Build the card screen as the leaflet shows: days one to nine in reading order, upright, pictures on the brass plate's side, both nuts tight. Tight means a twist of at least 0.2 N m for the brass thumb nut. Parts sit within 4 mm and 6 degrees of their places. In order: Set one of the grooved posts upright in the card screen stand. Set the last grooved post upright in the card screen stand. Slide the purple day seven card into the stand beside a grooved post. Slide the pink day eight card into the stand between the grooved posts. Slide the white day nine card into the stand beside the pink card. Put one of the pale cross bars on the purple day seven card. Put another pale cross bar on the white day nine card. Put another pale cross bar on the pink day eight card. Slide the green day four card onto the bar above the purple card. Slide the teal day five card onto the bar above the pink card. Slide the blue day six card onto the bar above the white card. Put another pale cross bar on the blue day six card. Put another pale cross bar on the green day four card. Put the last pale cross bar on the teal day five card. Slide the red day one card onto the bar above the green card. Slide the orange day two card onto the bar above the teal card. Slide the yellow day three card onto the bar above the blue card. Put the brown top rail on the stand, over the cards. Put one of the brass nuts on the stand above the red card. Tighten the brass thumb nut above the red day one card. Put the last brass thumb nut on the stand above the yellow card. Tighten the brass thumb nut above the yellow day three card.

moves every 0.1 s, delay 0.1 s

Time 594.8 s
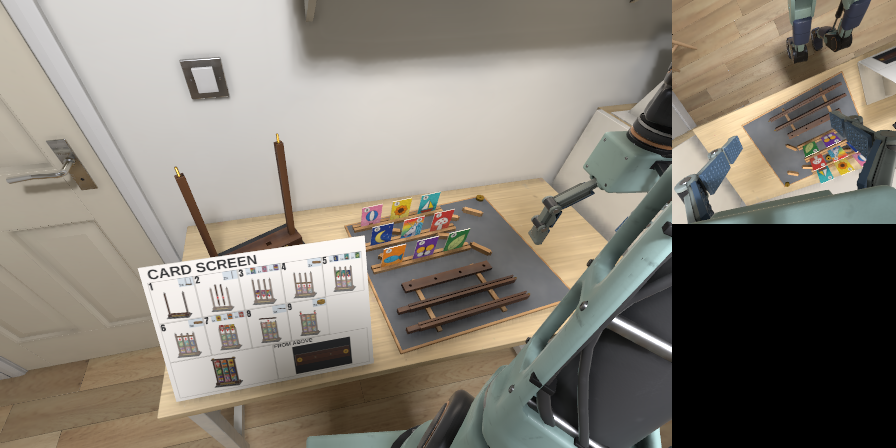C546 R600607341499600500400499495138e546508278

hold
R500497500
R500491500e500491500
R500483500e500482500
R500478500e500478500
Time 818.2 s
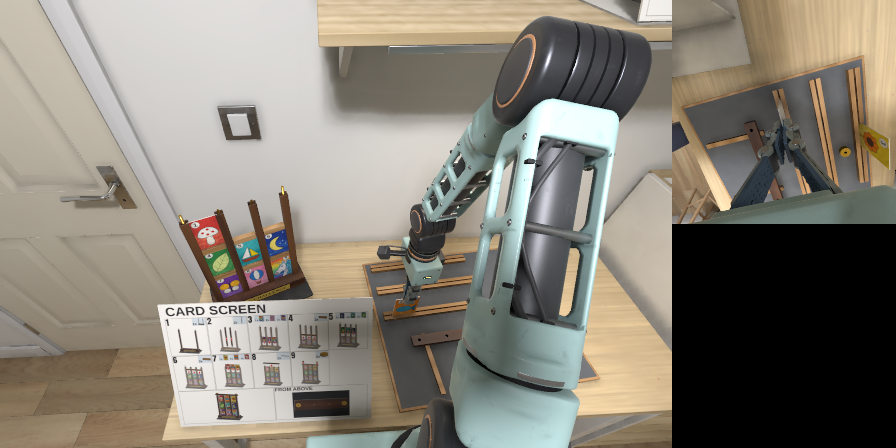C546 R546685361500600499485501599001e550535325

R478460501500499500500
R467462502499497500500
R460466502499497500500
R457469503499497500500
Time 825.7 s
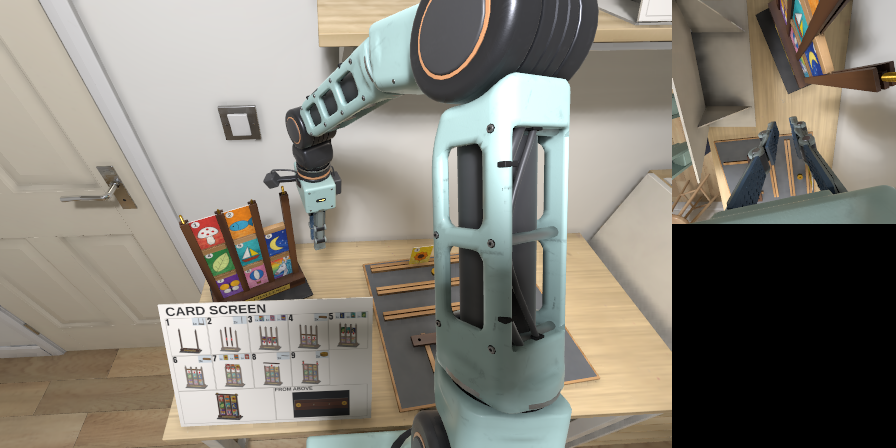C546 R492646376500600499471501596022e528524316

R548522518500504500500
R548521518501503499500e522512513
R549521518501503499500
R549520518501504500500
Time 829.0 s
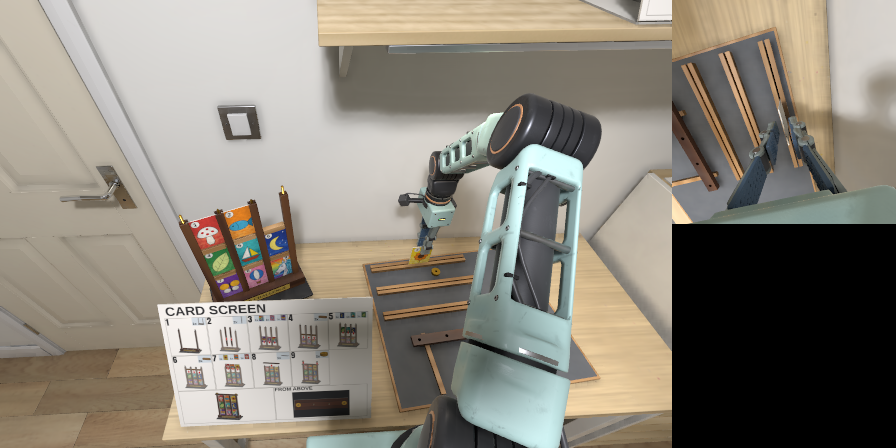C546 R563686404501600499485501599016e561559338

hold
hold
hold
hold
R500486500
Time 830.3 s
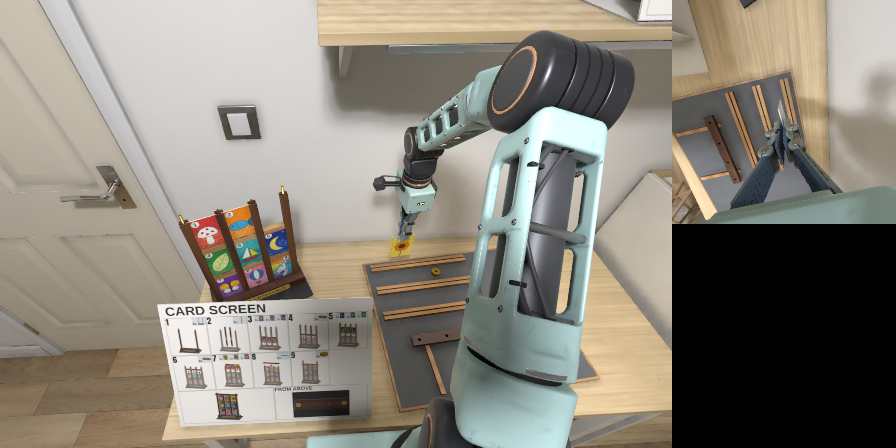C546 R542665396501600501481500598001e550539329

R451484480499497501500e480483489
R450483481499497500500e481485489
R450482481499497500500
R451481482499497500500
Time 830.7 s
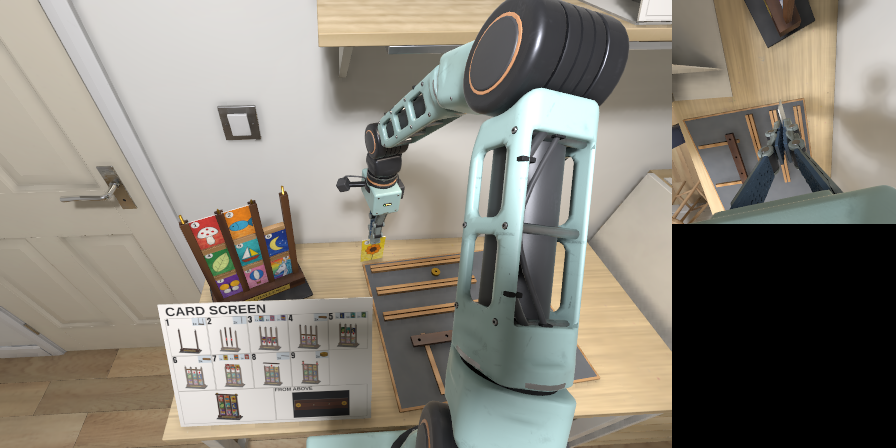C546 R521658387501600500476500597001e541531323

R451480483499497501500
R451479484500497501500
R451479485500496500500
R452477486500496500500
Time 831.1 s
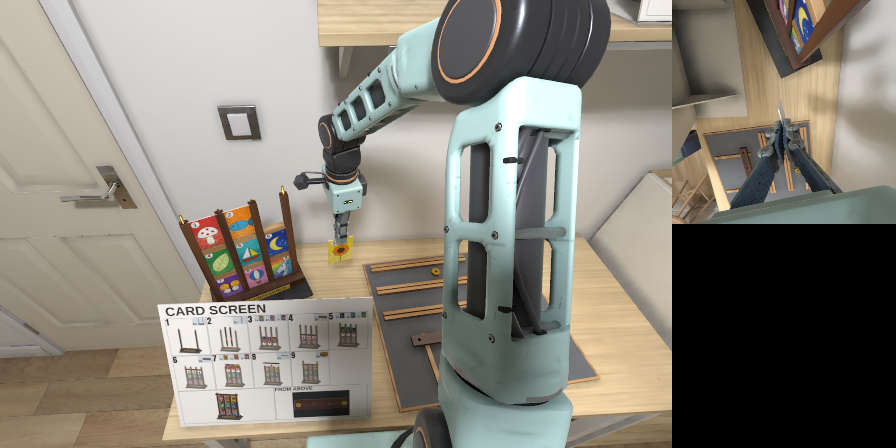C546 R500649380501600500472500596001e531525318

R452474488499497500500
R456469491499497500500e487496493
R459464495500497500500e490497494
R465460500500497501500
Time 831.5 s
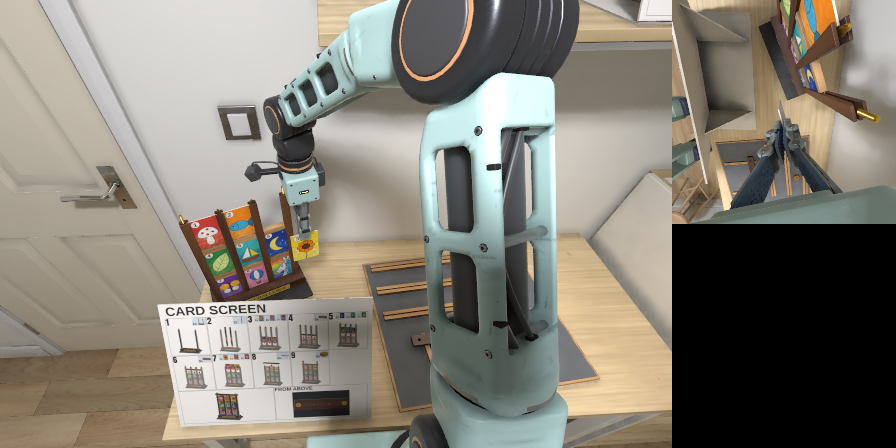C546 R480638374501600500467501594001e523523314

R469456504499497501500
R475452508499497500500
R480451512500497500500
R485454516500497500500
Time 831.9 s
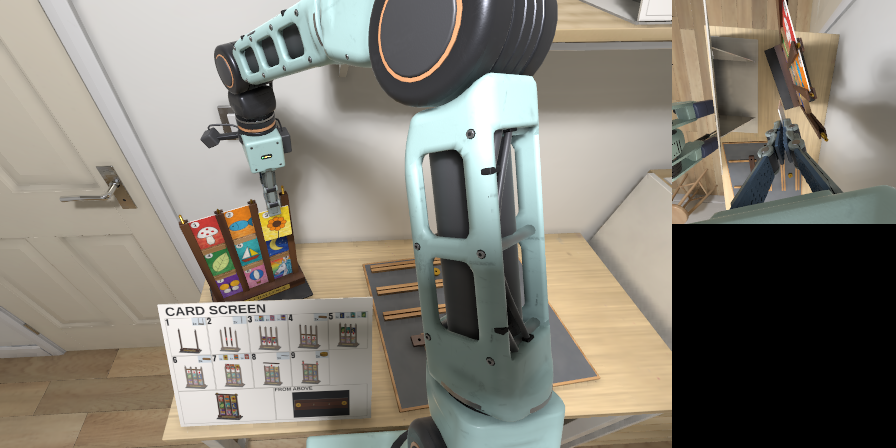C546 R466618376501600499463501593001e519522312

R489456519500497500500
R495465521500497500500
R499475520500498500500
R502486517
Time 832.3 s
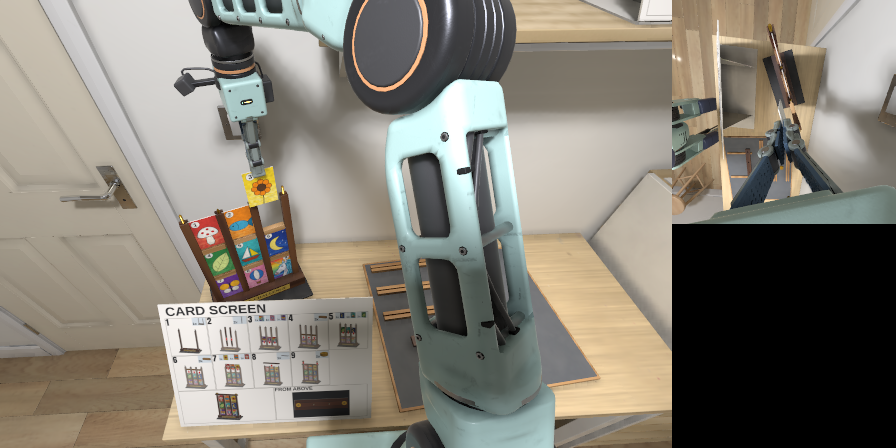C546 R461599383501600500459501591001e515525315

R503494513500499500500
R502498507
hold
hold
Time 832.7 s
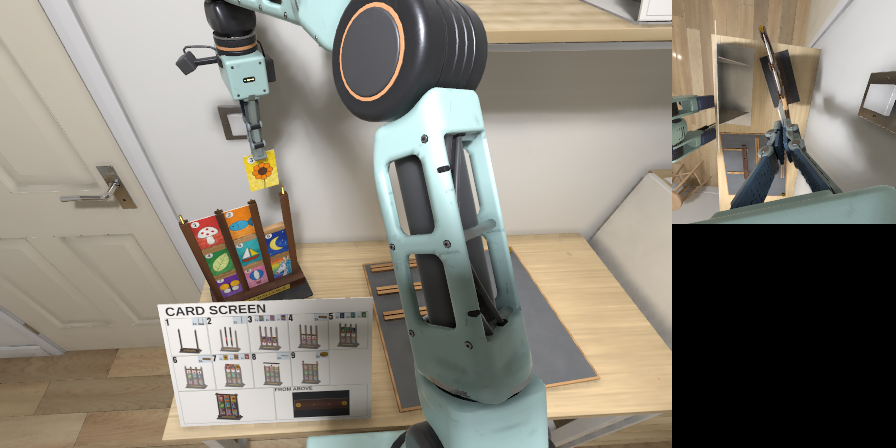C546 R461595389501600499457501590001e513529319

hold
hold
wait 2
R500504501
R500508501
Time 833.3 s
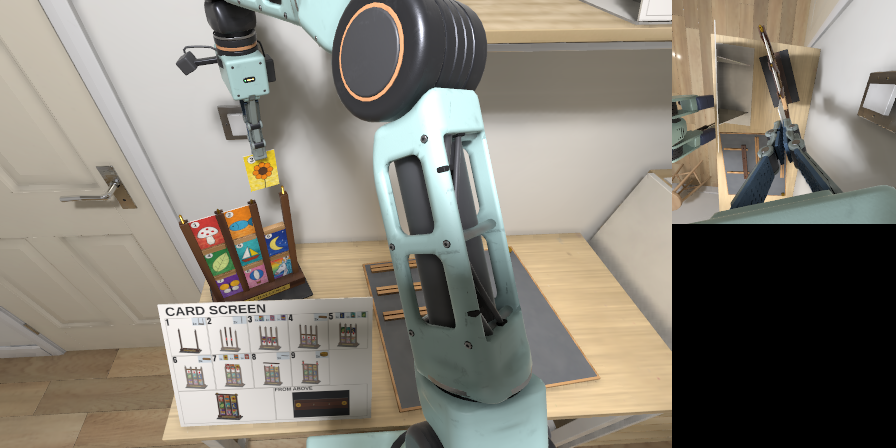C546 R461595389501600500457501590001e513529319

R500511500500500499500
R500512500
R500513500
R500514500
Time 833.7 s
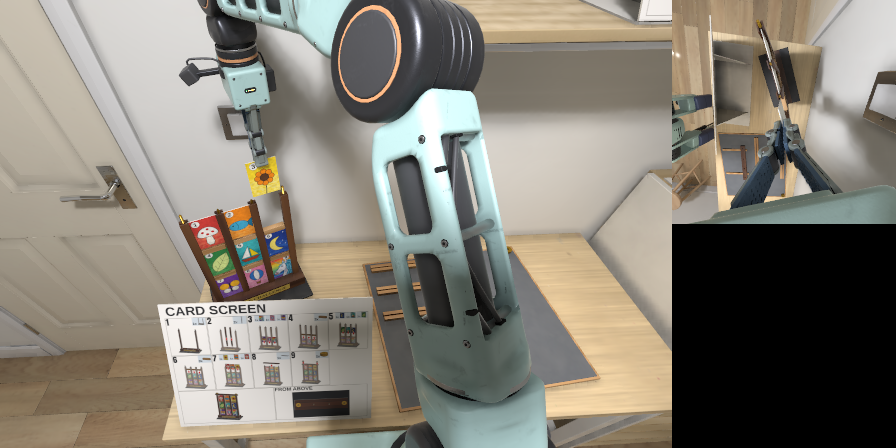C546 R461601389502600500457501590001e513529319

R501513500
R500512500
R500508500
hold
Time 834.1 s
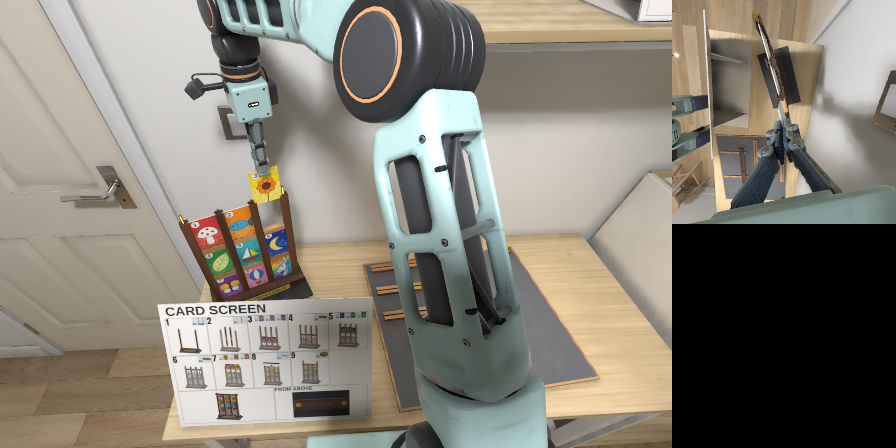C546 R461606389502600499457501590001e513529319

hold
hold
R500510500e504502503
R500522500
R500530500
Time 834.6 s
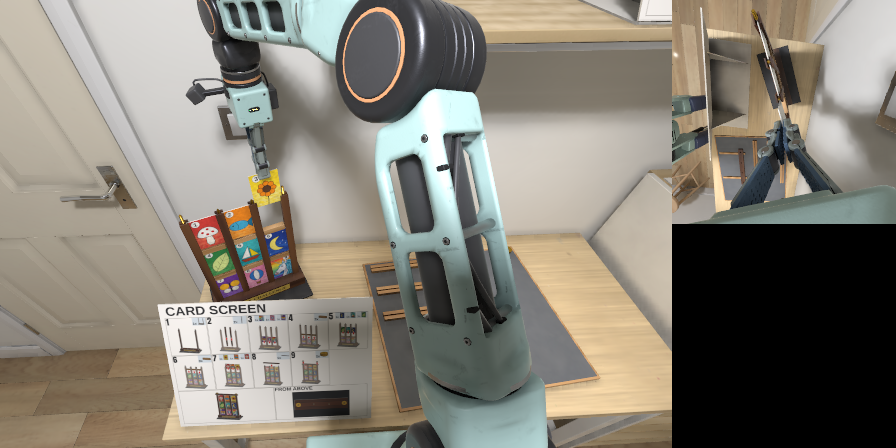C546 R461611389502600500457501590001e514530321

R500531500
R500528500
R500524500
R500518500
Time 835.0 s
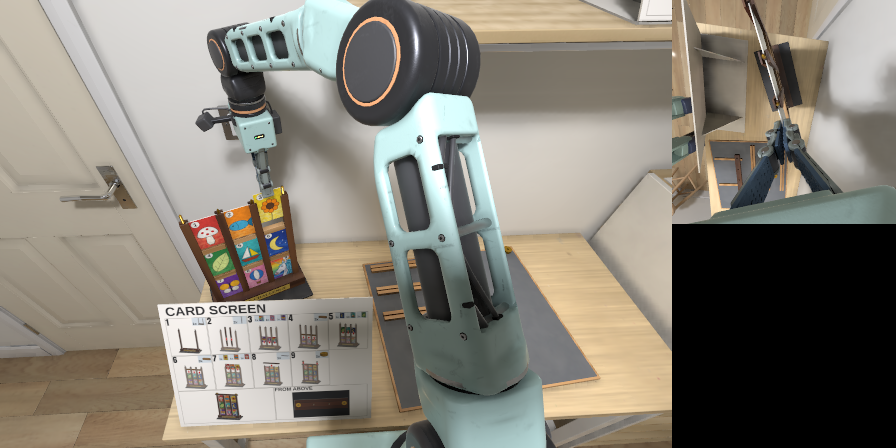C546 R461622389502600499457501590001e514532322

R500511500
hold
hold
hold
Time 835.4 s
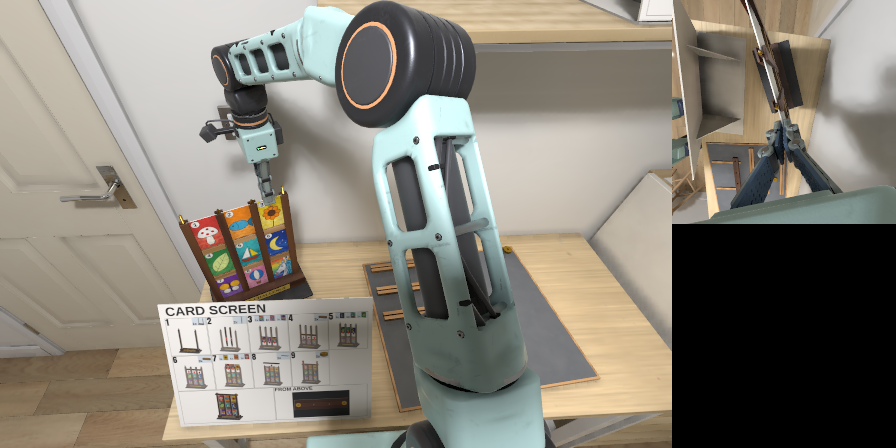C546 R461626389502600500457501590001e514533323

R500500500
R500500500500500500532
hold
hold
hold
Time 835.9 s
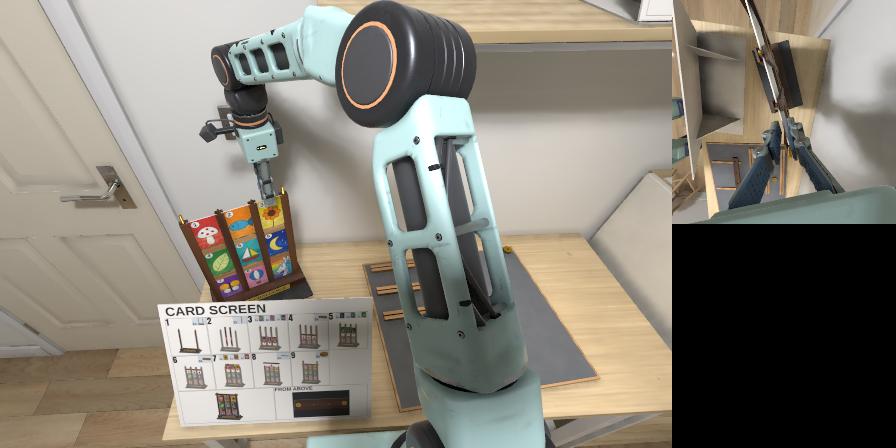C546 R461626389502600500457501590019e514533323

hold
hold
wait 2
R501488498
R503478492
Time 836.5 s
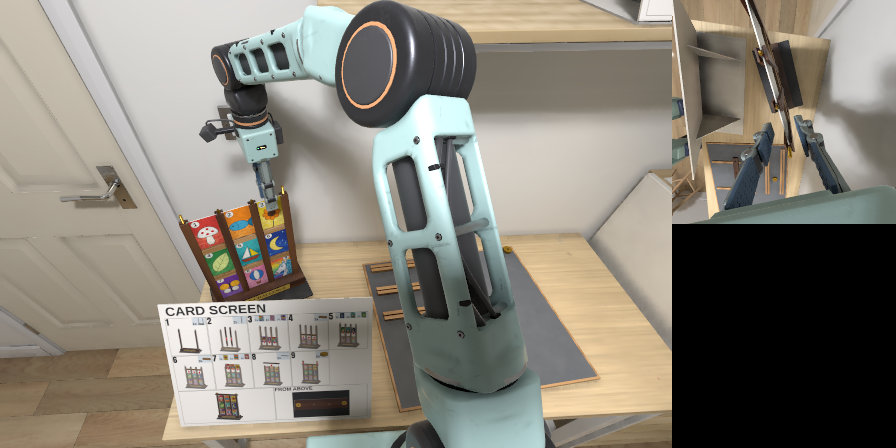C546 R461626389502600500457501590038e514533323

R510482476
R518497461500501500500
R524512458500502500500e520474471
R529524463500503500500
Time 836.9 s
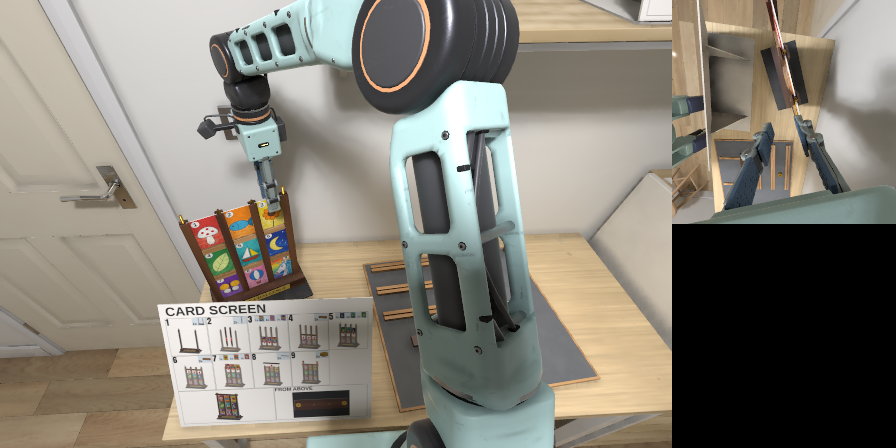C546 R466620379501600500458501591038e518524314

R534530472499504500500
R539531478499504500500
R542530484499504500500
R545531487499504500500
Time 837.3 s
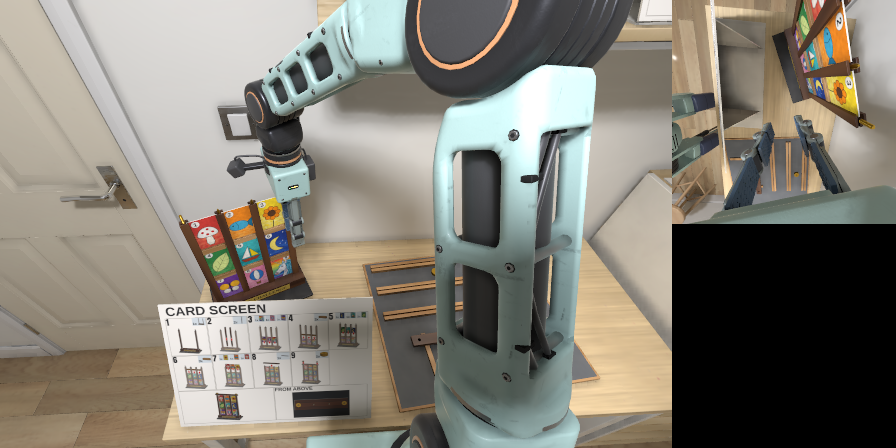C546 R480632366501600500463500593038e525517305

R546529490500504500500
R546528491500504500500
R547529491500504500500
R547529492500504500500
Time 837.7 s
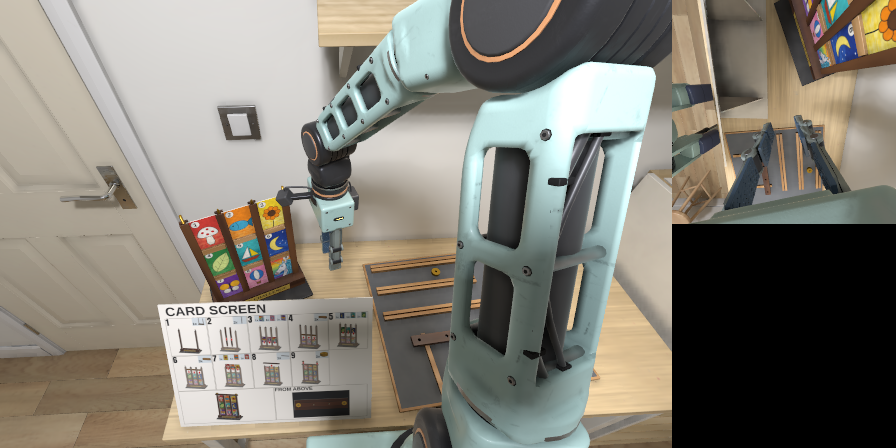C546 R502646361500600500469500595038e533516304

R547528492500504499500e518505507
R546527492500504499500
R547528491500504500500
R547528491500504500500
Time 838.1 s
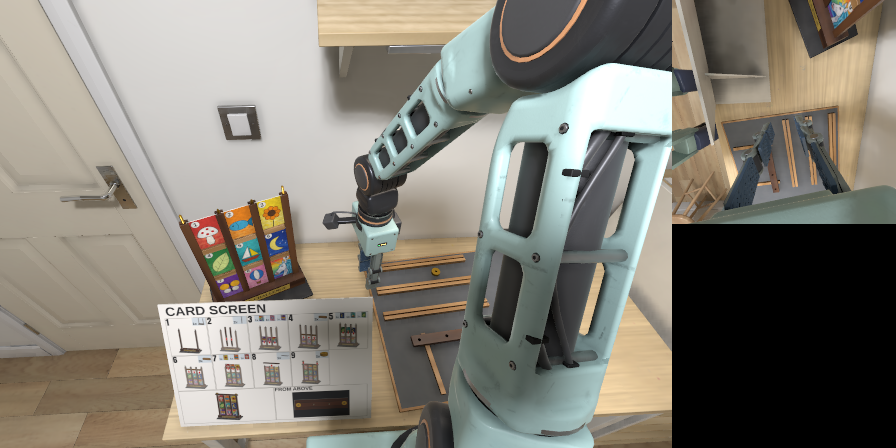C546 R523659357500600500475500597038e541519308

R547528491500504500500
R546527491500504499500
R547527490500504499500
R547528490500504499500
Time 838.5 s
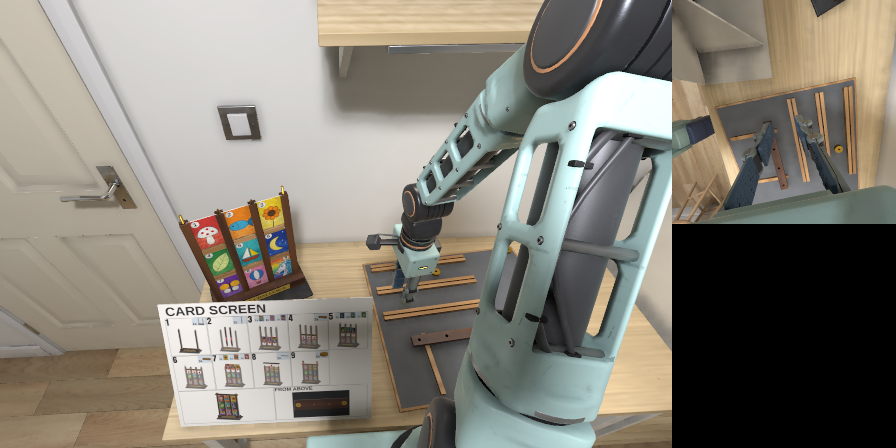C546 R540669353500600499480500598038e548523312

R548528490501504500500
R547528491e532519508
R544526492e531519507
R542524492500500499500e528519505
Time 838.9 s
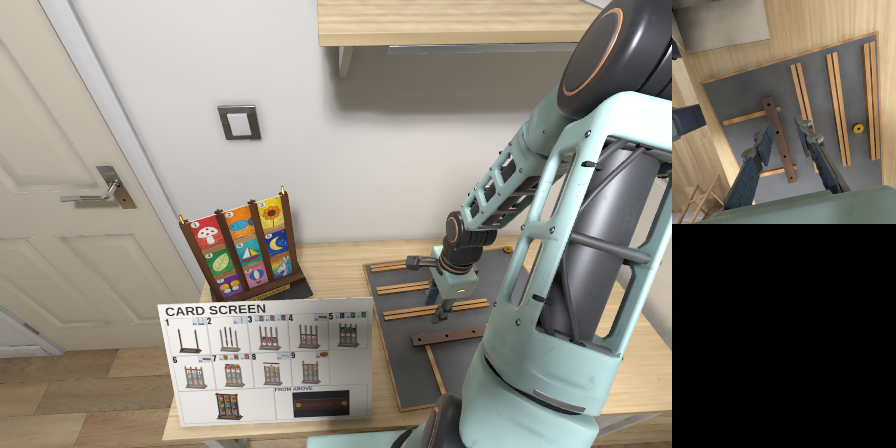C546 R561682349499600500485500599038e561530316

R536520493e524517503
R528516494e519514502
R520511496e512510501
R513508497e507507501
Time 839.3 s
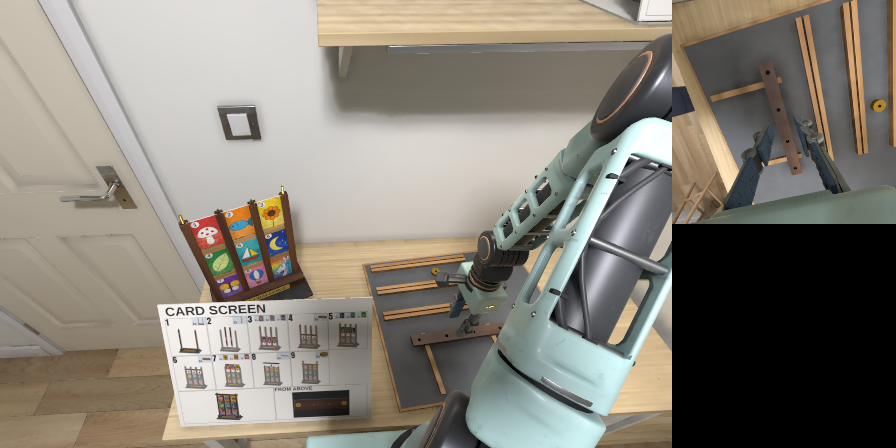C546 R576691346499600500485500599038e572538318

R506504499e503503501
hold
hold
hold
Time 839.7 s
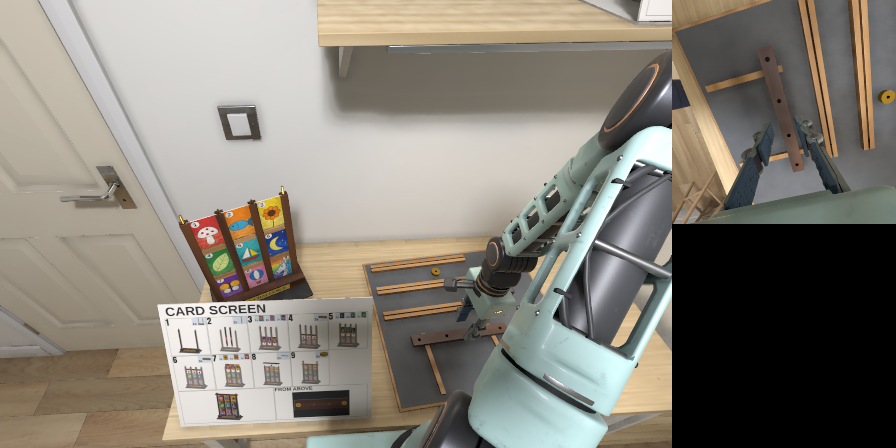C546 R580693345500600500485500599038e575540318

hold
R500509500
R500518501
R500521501499501500500
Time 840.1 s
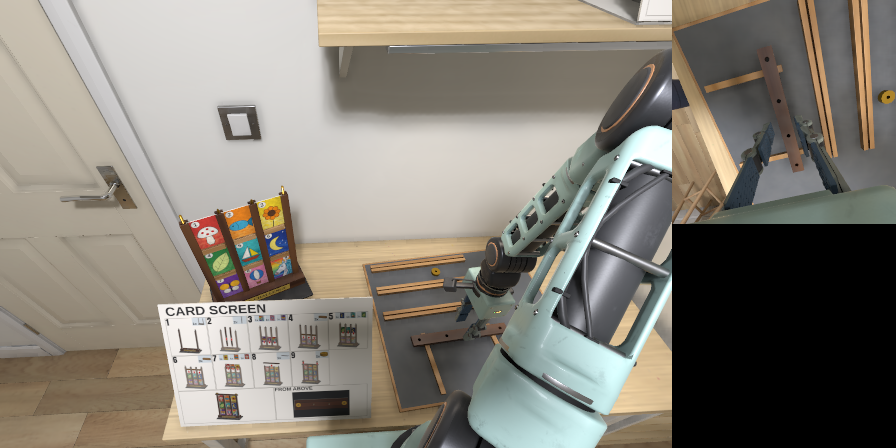C546 R580694346500600500485500599038e575541319

R500520500
R499516500
R500510500
R500505500
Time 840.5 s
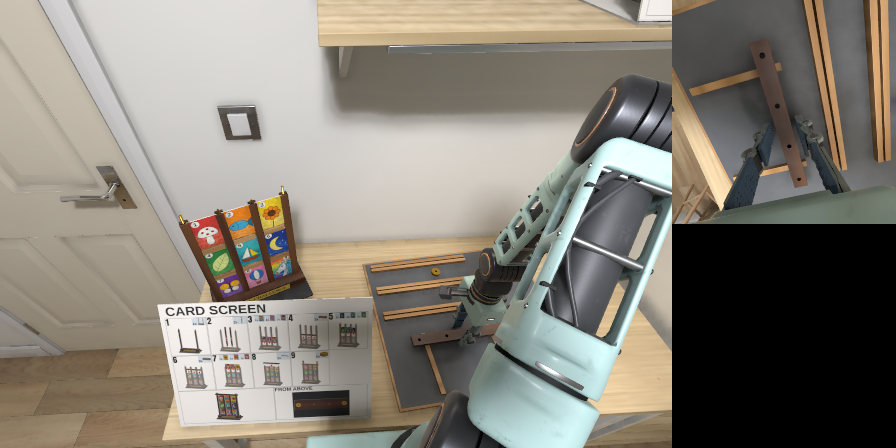C546 R580703345500600499486501599038e575549325

hold
R500500500
hold
R500500500500500500462
hold
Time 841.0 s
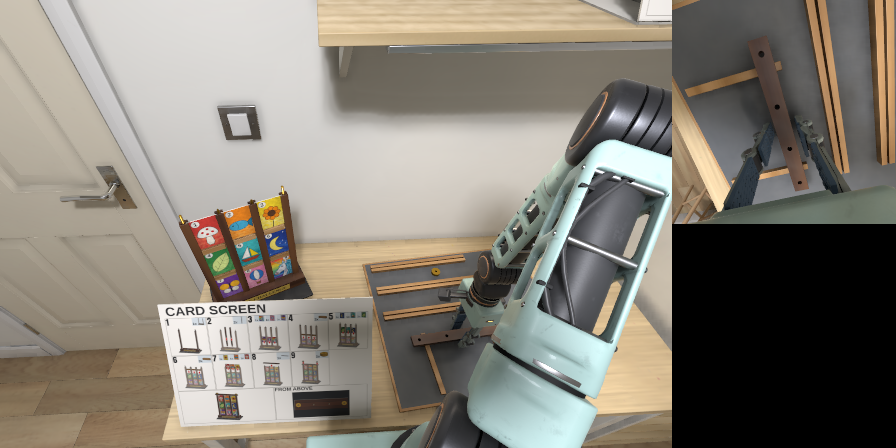C546 R580704346500600499486501599038e575549325

hold
hold
hold
hold
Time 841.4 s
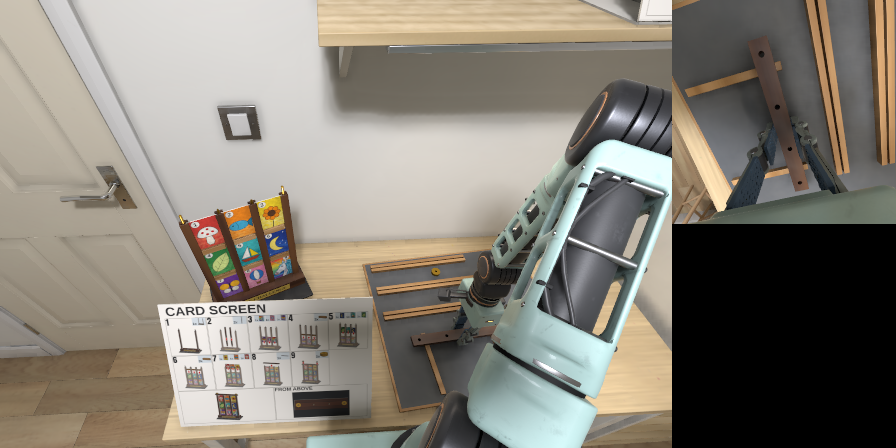C546 R580704346500600499486501599025e575549325

hold
hold
R500487500
R498473501
R487464503
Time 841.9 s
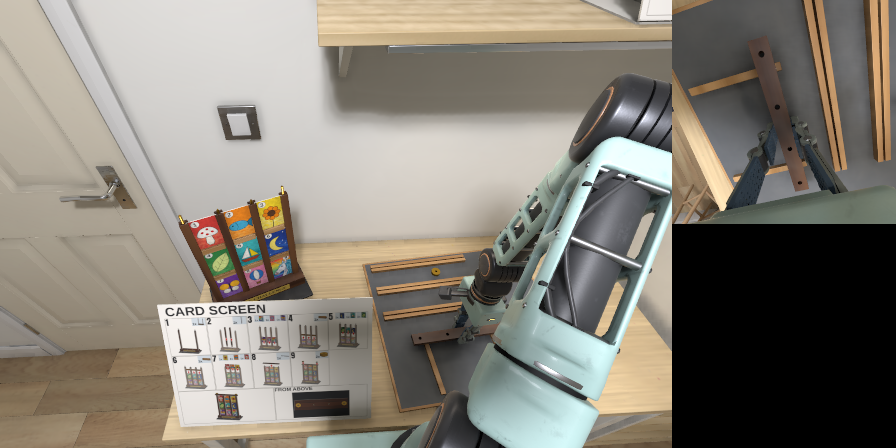C546 R580701346500600499486501599025e574547324

R474462506500500500500
R464464509
R458466511e473475489
R457470511
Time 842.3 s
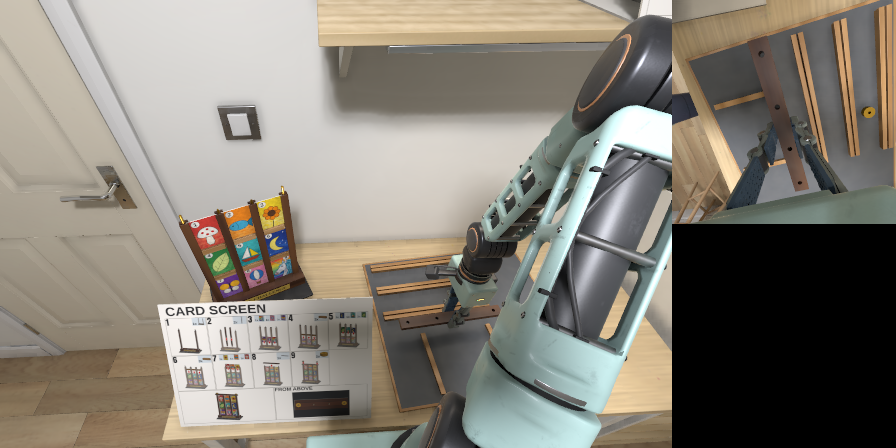C546 R568684349501600500486500599025e565534318

R457471511
R455472510
R454472510500499501500
R454473509500497501500
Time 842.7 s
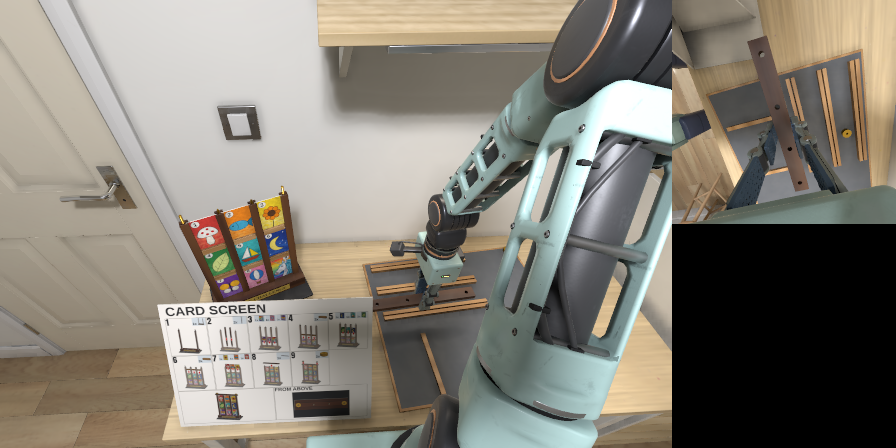C546 R548672353501600500486500599025e553525313

R454472509500497500500
R453473509500497500500
R453473509499496501500e485492491
R455473509499496501500e488494492
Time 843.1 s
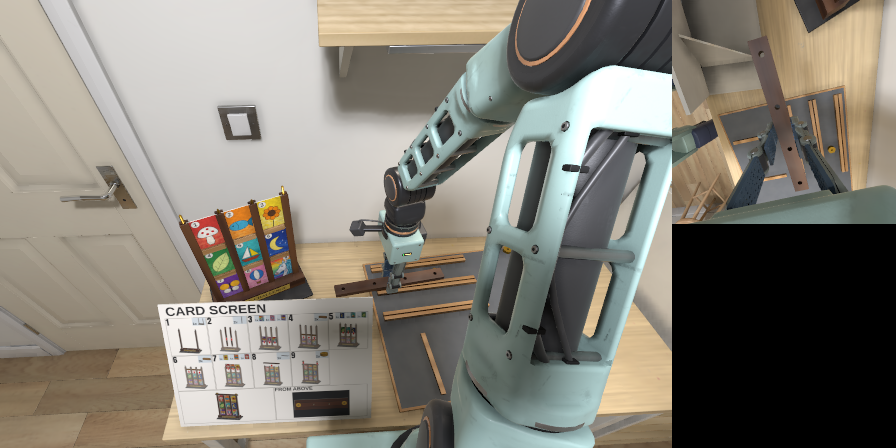C546 R528660357501600500481500598025e542519308

R455473508500497501500e486494492
R454473507500496501500
R453473508500496500500
R454473508500497500500
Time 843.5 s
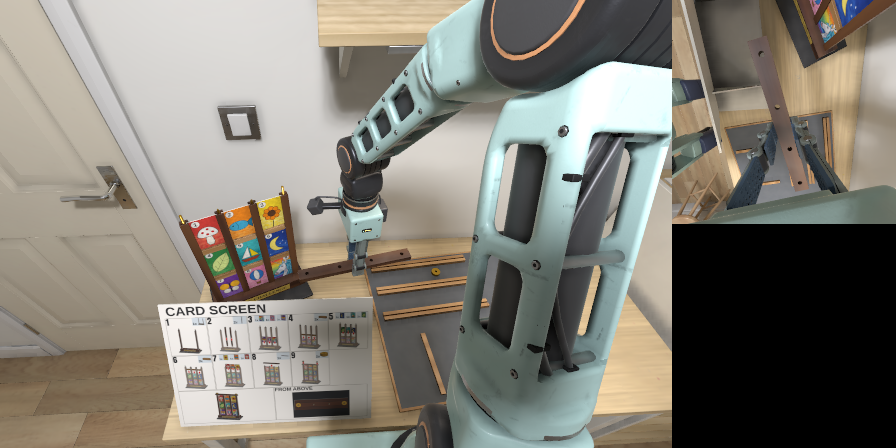C546 R506646361501600499475501597025e533516304

R455472508500496501500
R455471509500496501500
R456472509500497500500
R456471512500497500500
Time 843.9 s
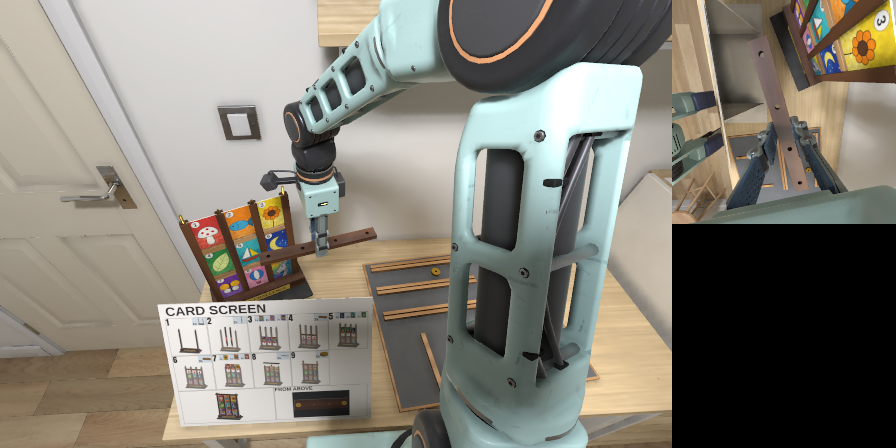C546 R488635365501600499470501595025e528516304

R457470514500496501500
R459470516500496501500e489510514
R460470519500497500500
R460471521500497500500
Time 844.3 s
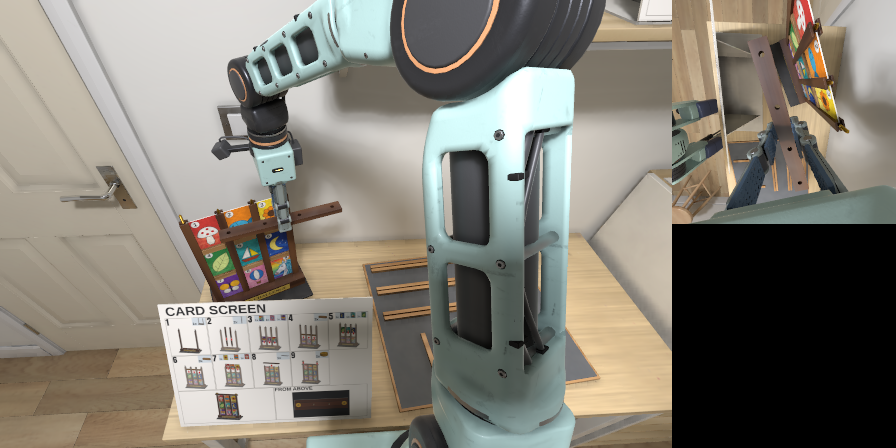C546 R470622371501600499465501594025e522519308

R459473523500496501500
R461480524501496501500
R462489525501497500500
R467498522501498500500
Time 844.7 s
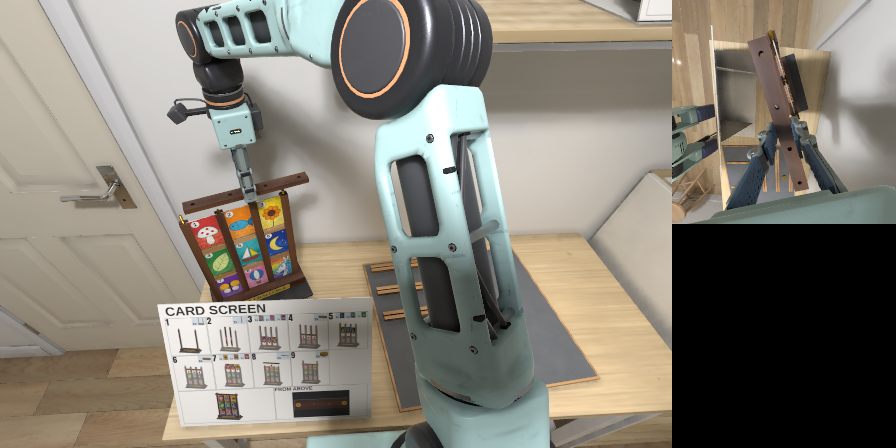C546 R453612381501600499460501592025e513527316

R474505518501498500500
R483506513501498501500
R489506508
R495503504
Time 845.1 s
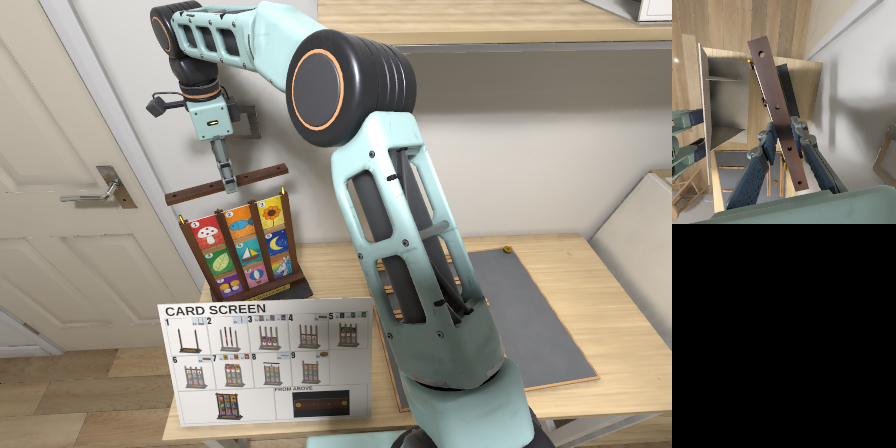C546 R442613388501600499457501591025e503538324

hold
hold
hold
hold
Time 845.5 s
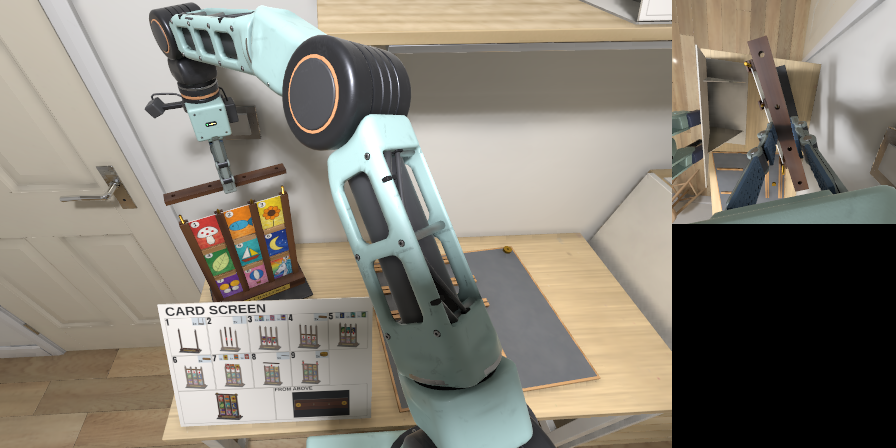C546 R442613388500600500457500590025e502539324

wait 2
R503502494
R505503488
R507503485
R506503485500500499500
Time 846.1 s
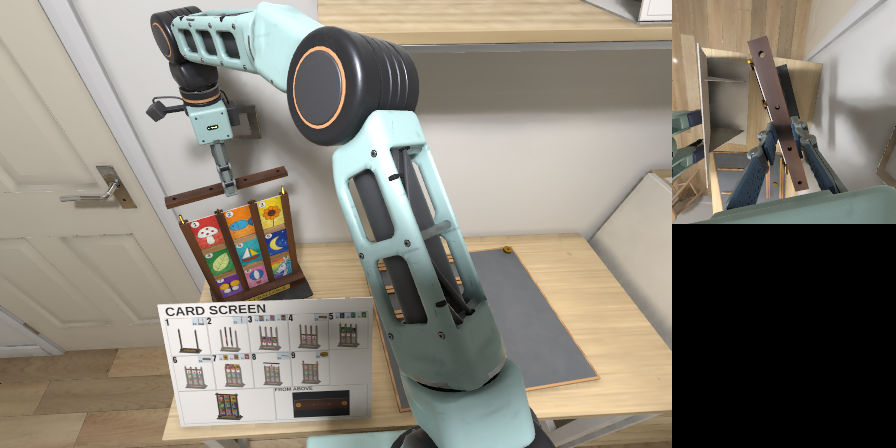C546 R443614386500600500457500590025e504536323

R504505489
R502506495
R501505499
R501504500
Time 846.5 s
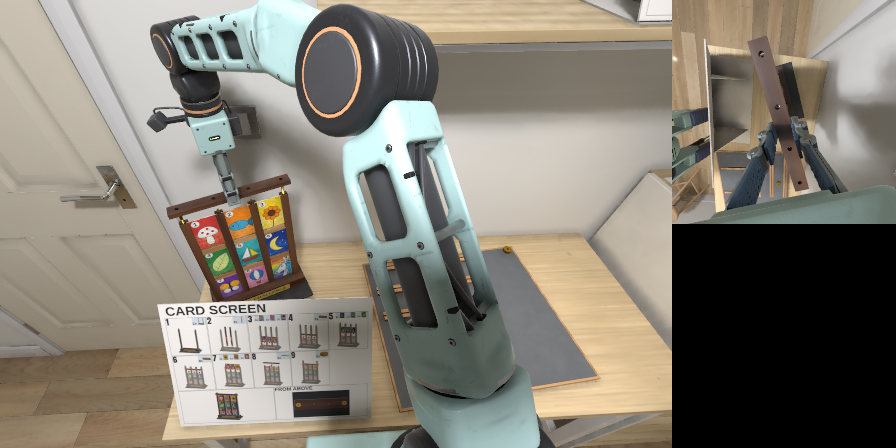C546 R445616381501600500457500590025e506533320

R500504500
R500504500
R500504500
R500505500
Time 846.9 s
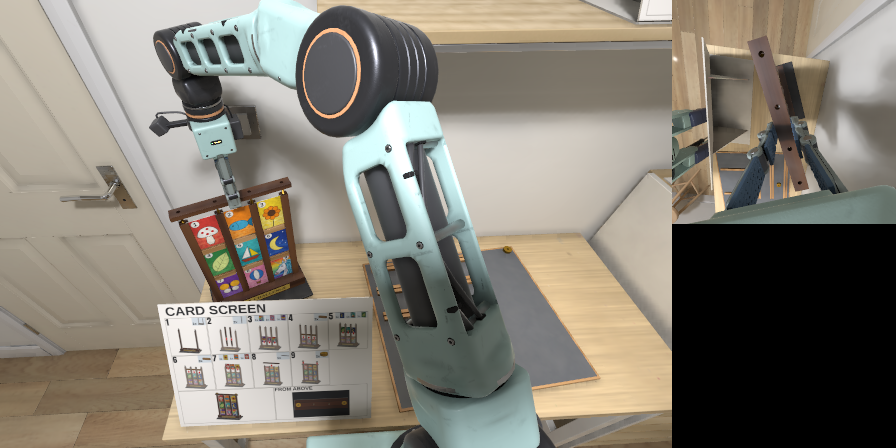C546 R445618381501600500457501590025e506533320

hold
hold
hold
R500502500e504501503
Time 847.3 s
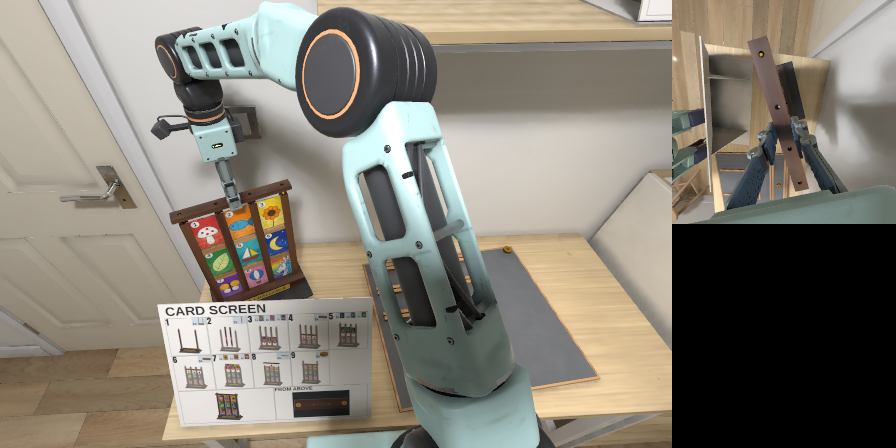C546 R445620381501600500457501590025e506533321

R500505500e504502504
R500507500e501502502
R500506499
R500505499
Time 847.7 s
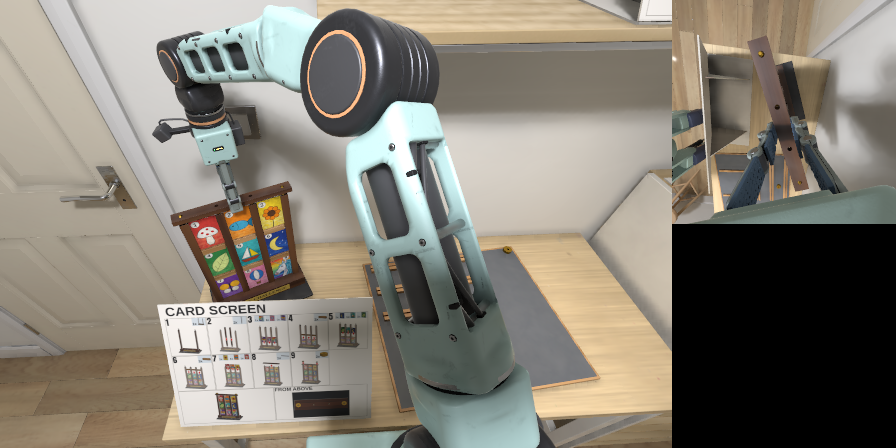C546 R445622381501600500458501591025e506534322

R500504500
hold
hold
R500501500500500500500
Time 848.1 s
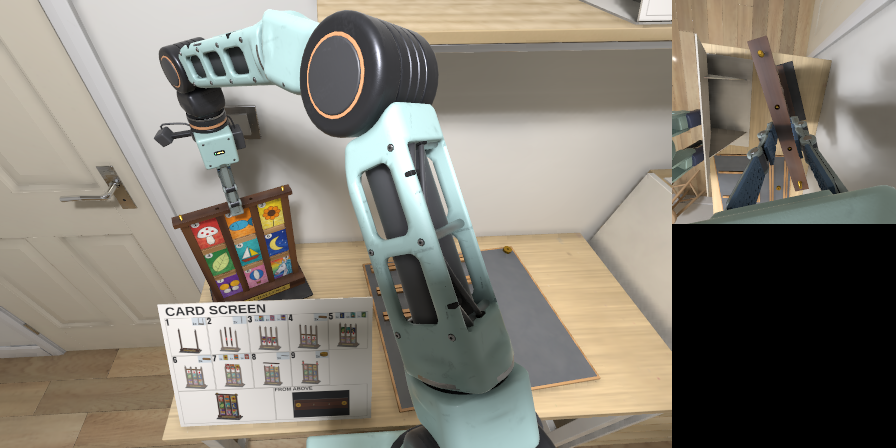C546 R445623381501600500457501590025e506534322

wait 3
R500501500500500500515
R500501500500500500511
hold
hold
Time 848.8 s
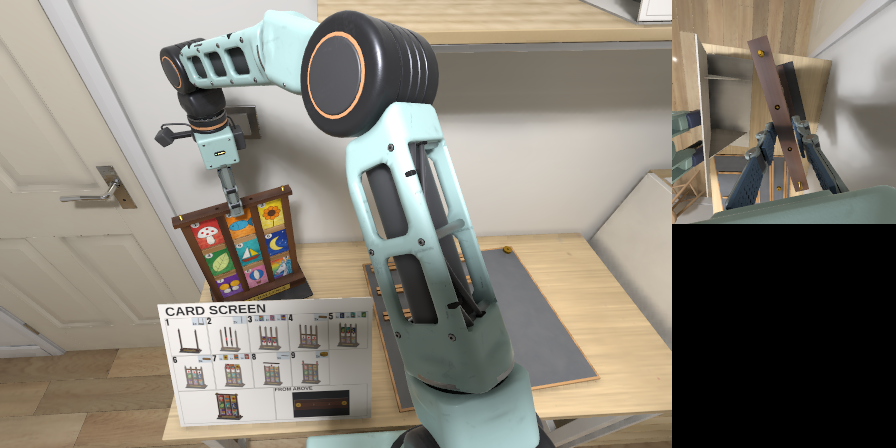C546 R445623381501600500457501590035e506534322

hold
hold
R501487500500499500500
R504476497500498500500
R519477487500493500500
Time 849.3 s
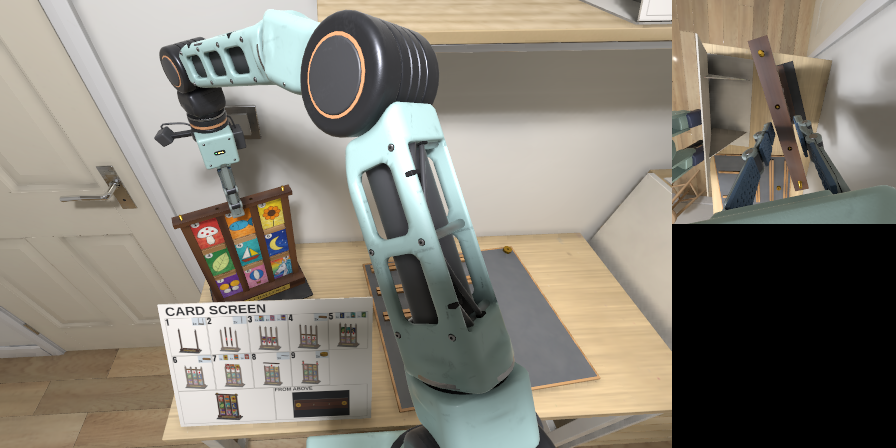C546 R445620381501600500456501590036e507532320

R534488478500488500500
R543504476500486500500
R543518480500485500500
R540529485499485500500
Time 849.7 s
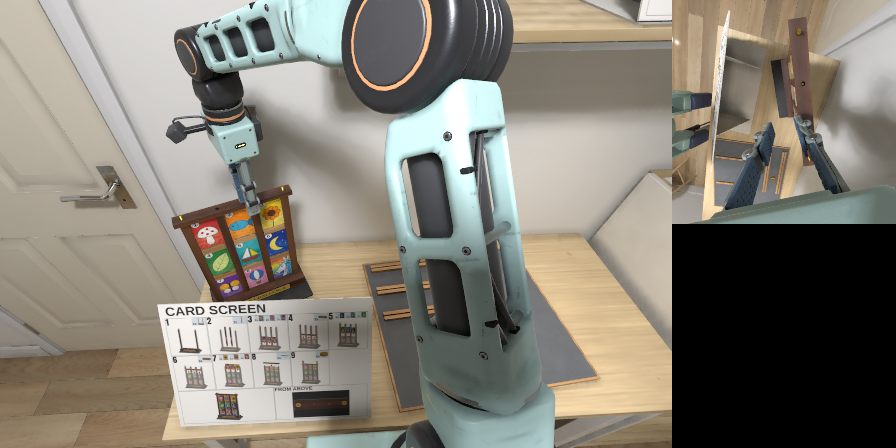C546 R460618372500600501442500581036e519521311

R541533489499485499500
R542533495499486499500e521499501
R542533500499486500500
R543532505500485500500
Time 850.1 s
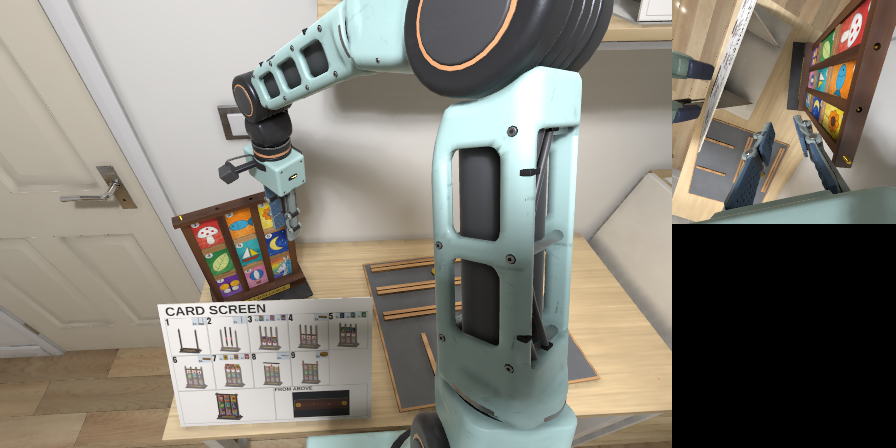C546 R478632369500600500425500566036e529520310

R543530508500485499500
R544530510500485499500
R545530513500486500500
R545529514500486500500
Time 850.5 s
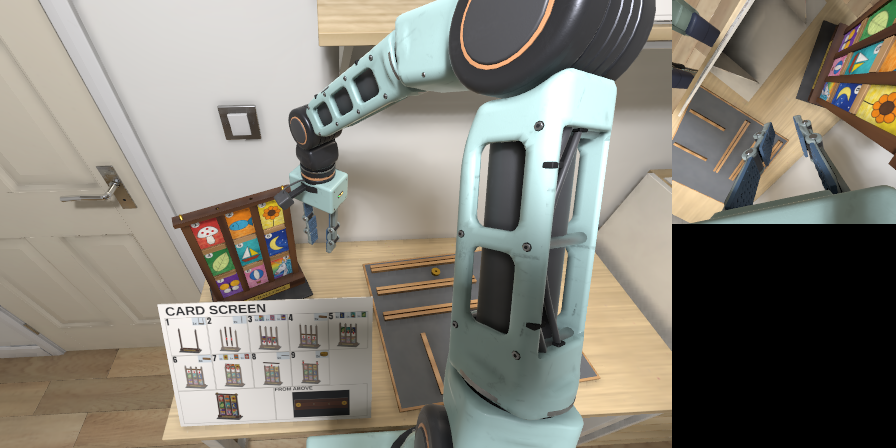C546 R494644371501600500413501550036e535522313

R544527514500485500500e526515515
R544527514500485499500e528517515
R545528514500486499500
R545528514501486500500
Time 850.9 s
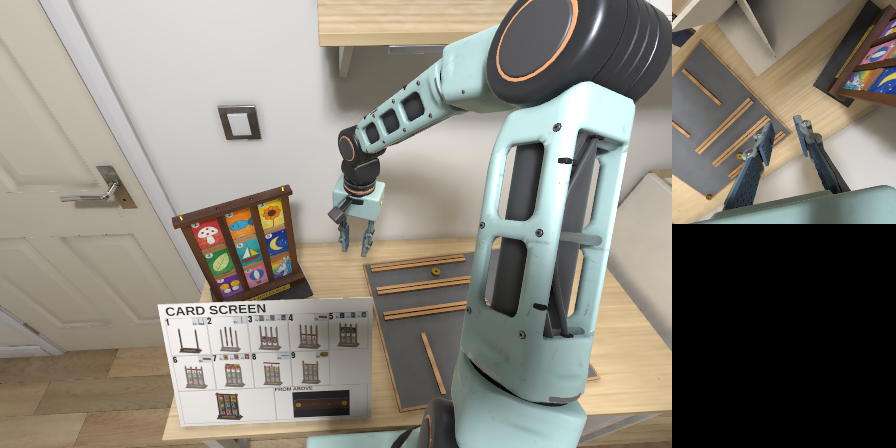C546 R514656377500600499404501529036e546529320

R544527514501485500500
R544527514500485500500
R544527513500486499500
R545527513501486499500
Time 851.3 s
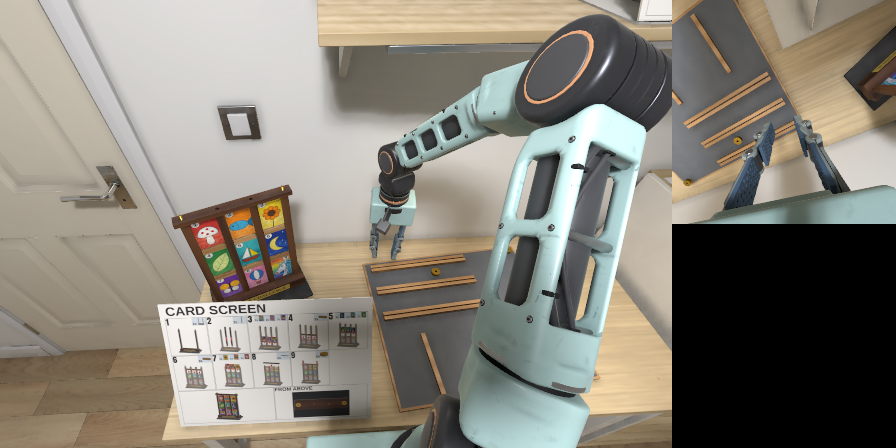C546 R535670384500600499400500505036e561541326

R545527513501486500500e530527506
R546527514500485500500e531530505
R544526513500485499500e526529504
R543526512501486499500
